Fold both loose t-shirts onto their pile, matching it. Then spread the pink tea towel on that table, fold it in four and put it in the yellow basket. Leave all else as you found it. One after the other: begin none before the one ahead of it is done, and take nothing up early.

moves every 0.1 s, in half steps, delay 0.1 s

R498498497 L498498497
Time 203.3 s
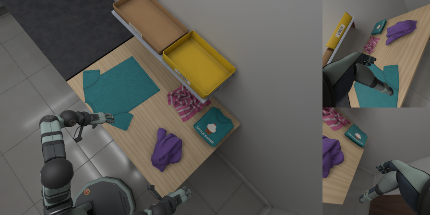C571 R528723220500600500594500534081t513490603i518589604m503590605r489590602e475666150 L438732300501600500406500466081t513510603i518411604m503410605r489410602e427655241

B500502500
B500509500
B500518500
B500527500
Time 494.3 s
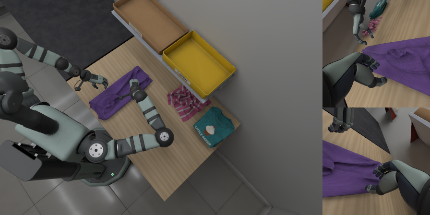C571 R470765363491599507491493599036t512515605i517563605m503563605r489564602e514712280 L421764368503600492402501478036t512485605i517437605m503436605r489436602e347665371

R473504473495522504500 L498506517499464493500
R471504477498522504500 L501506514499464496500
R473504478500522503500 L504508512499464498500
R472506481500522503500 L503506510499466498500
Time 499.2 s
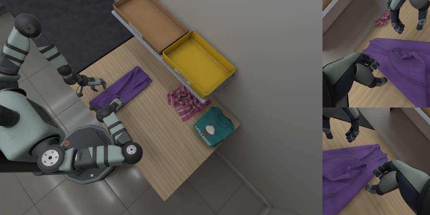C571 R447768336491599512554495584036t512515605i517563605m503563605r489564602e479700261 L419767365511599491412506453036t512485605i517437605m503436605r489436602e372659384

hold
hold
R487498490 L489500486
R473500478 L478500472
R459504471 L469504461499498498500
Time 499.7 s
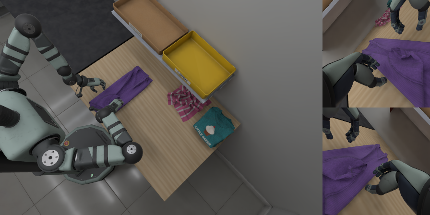C571 R444768334491599512554495584036t512515605i517563605m503563605r489564602e479700262 L417768363511599491412505453036t512485605i517437605m503436605r489436602e373659382

R451510467 L464510455
R449518464 L460520453498498501500
R451524467 L463526453498498501500
R460530473e490512549 L469532461
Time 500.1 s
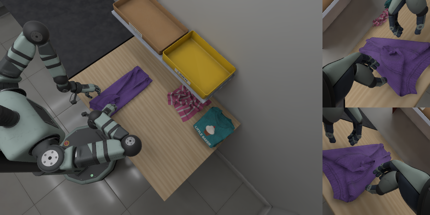C571 R433773326491599512554494584036t512515605i517563605m503563605r489564602e477701272 L409773352511599490413505451036t512485605i517437605m503436605r489436602e385663373

R469534481e491522527 L478536472
R480534488e498532504 L487534480
R485530491e503536482 L492530486e518542488
R492516496e503522478 L494516492e501528507
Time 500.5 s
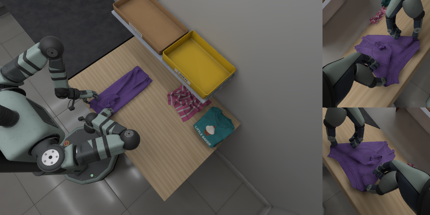C571 R430779324491599512554495584036t512515605i517563605m503563605r489564602e476707274 L407779349511599490413505451036t512485605i517437605m503436605r489436602e394672366

Re503508490 L495504497499498498500e496510508
hold
hold
hold
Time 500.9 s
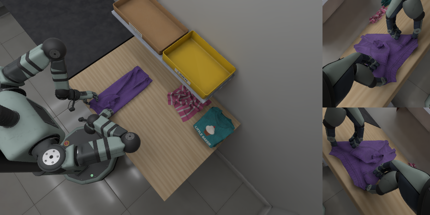C571 R430780324491599512554495584036t512515605i517563605m503563605r489564602e476708273 L406780349512599490413505451036t512485605i517437605m503436605r489436602e394673367

hold
L499498496
hold
hold
hold
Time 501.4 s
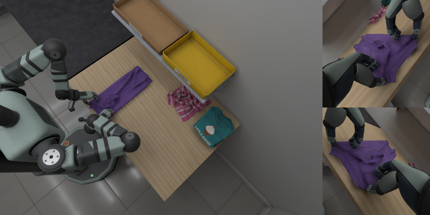C571 R430780324491599512554495584036t512515605i517563605m503563605r489564602e476708273 L407780348512599490413505451036t512485605i517437605m503436605r489436602e395673366

hold
R497500500 L498502497
R496504501 L498504497
L498504497
R496502498 L498502497
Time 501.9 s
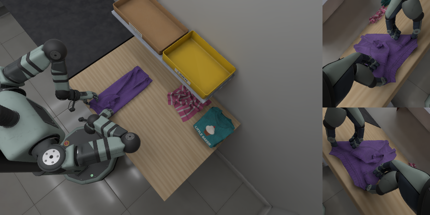C571 R430781324491599512554495584036t512515605i517563605m503563605r489564602e476709272 L407781348512599490413505451036t512485605i517437605m503436605r489436602e395674366

R497504500 L498502497
R496504501 L498504497
R496502501 L498504497
R496504501 L498504497
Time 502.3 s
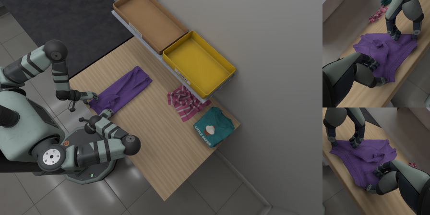C571 R430782324491599512554495584036t512515605i517563605m503563605r489564602e476710270 L407781348512599490413505451036t512485605i517437605m503436605r489436602e395675366

R497504500
R497504500 L498502497
R496502501 L499504496
R496502501
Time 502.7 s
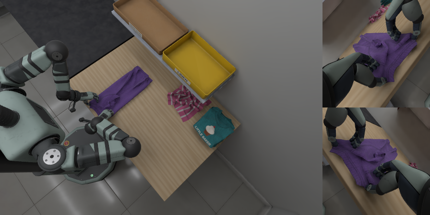C571 R430783324492599512554495584036t512515605i517563605m503563605r489564602e477711267 L407782348512599490413505451036t512485605i517437605m503436605r489436602e396676366

hold
hold
hold
R497500500m500501501 L499500498
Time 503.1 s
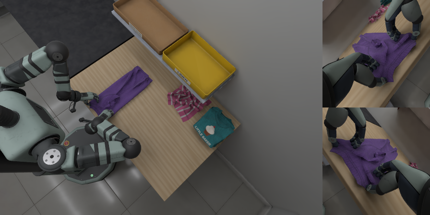C571 R429783324492599512554494584035t512515605i517563605m503563605r489564602e477711267 L407783348512599490413505451036t512485605i517437605m503436605r489436602e396677366

R497502500 L499502498
hold
R496502501 L498502497
R496504501t500500499
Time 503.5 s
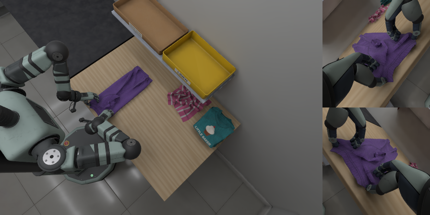C571 R429783324492599512554494584035t513515605i517563605m504563605r489564602e477710266 L407783348512599490413505451036t512485605i517437605m503437605r489436602e396677366

L498502497
hold
R497502500t500501500i500499500m500499500r500498500 L498504497t500498500i500501500m500501501r500502500
R498502501t500504500i500498500r500495500 L499504498t500495499r500504500
